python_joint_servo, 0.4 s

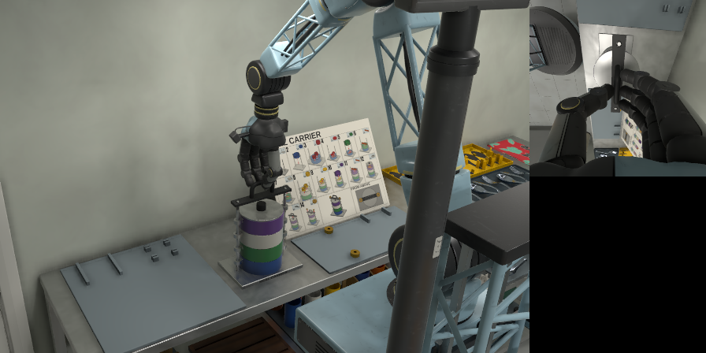R joints 2 18 2 115 0 45 1, 630 2 277, 4 1 -100, 100 -1 4, 7, tips 0 -18 176, 30 12 178, 0 13 178, -30 13 179. Torso joints 554. Base. Camera -506 774 972, 74 -51 -45, -56 -83 2
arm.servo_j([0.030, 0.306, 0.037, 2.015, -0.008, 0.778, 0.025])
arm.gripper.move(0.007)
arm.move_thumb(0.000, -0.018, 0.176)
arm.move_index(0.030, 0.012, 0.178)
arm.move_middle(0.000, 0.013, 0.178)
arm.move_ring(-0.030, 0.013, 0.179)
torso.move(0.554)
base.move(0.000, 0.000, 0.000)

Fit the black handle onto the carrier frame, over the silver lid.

arm.servo_j([0.031, 0.328, 0.036, 2.027, -0.009, 0.744, 0.025])
arm.gripper.move(0.000)
arm.move_thumb(0.000, -0.010, 0.174)
arm.move_index(0.030, 0.011, 0.178)
arm.move_middle(0.000, 0.004, 0.175)
arm.move_ring(-0.030, 0.011, 0.178)
